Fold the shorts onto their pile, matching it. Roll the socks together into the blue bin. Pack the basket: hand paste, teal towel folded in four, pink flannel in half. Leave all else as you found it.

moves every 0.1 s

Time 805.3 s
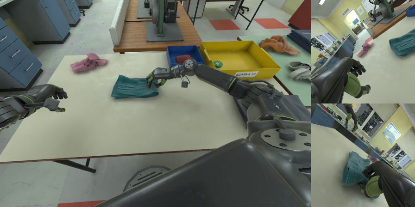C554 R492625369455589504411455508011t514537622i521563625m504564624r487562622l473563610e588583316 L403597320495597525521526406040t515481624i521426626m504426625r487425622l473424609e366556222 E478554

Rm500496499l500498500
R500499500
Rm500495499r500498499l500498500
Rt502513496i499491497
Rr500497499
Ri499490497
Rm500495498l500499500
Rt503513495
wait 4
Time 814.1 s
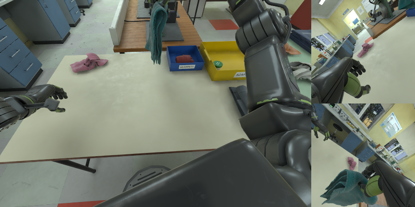C554 R497543397477596514404475515009t514536623i521561625m504561625r487558622l473558610e565538333 L404597320495597525521526406040t515481624i521426626m504426625r487425622l473424609e366556222 E478554

R501498499
hold
hold
hold
hold
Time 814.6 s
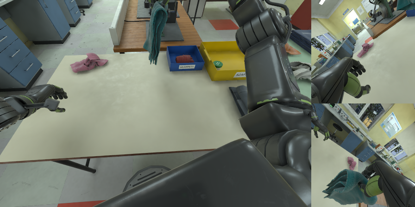C554 R497543397477596514404475515009t514536623i521561625m504561625r487558622l473558610e565538333 L403597320495597525521526406040t515481624i521426626m504426625r487425622l473424609e366556222 E478554

B499498500
B497493501
B494486502
B491477502
B488469503
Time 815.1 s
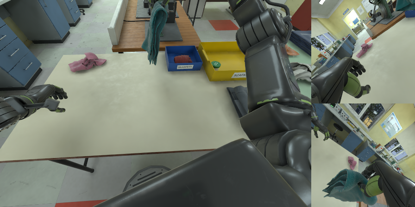C554 R498543397477596514404475515009t514536623i521561625m504561625r487558622l473558610e566538333 L404597320495597525522526406040t515481624i521426626m504426625r487425622l473424609e368556222 E478554

R505499499500500501500 B486462504
B483457505
B481451505
B479445506
B477441507
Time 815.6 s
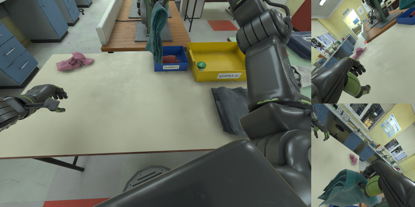C554 R498543397477596514404475515009t514536623i521561625m504561625r487558622l473558610e566538333 L404597320495597525521526406040t515481624i521426626m504426625r487425622l473424609e367556222 E478554

B476439507
B475437507
R499499499 B475434507
B475434507
B474434507
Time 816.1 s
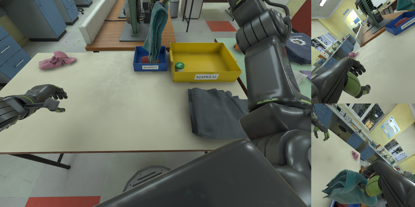C554 R497543397477596514405474515009t514536623i521561625m504561625r487558622l473558610e565538333 L404597320495597525521526406040t515481624i521426626m504426625r487425622l473424609e366556222 E478554

B475436507
B476439507
B478442506
B479446506
B481452505
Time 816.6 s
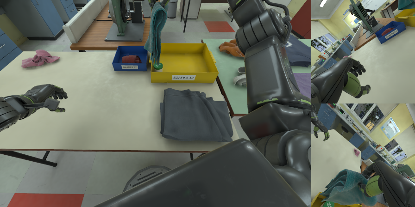C554 R497543397476596514405474515009t514536623i521561625m504561625r487558622l473558610e564538333 L403597320495597525521526406040t515481624i521426626m504426625r487425622l473424609e366556222 E478554

B483457505
B486462504
B489470504
B491478502
B494485501
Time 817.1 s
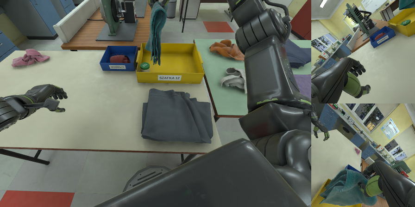C554 R497543397476596514405474515009t514536623i521561625m504561625r487558622l473558610e563538333 L403597320494597525521526406040t515481624i521426626m504426625r487425622l473424609e365556221 E478554

B497493501
hold
hold
hold
hold
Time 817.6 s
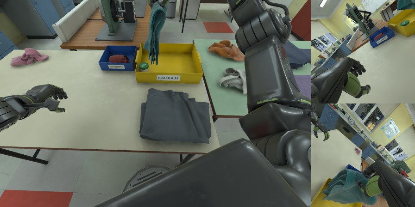C554 R497543397477596514405475515009t514536623i521561625m504561625r487558622l473558610e565538333 L404597320495597525522526406040t515481624i521426626m504426625r487425622l473424609e367556222 E478554

hold
hold
hold
hold
hold
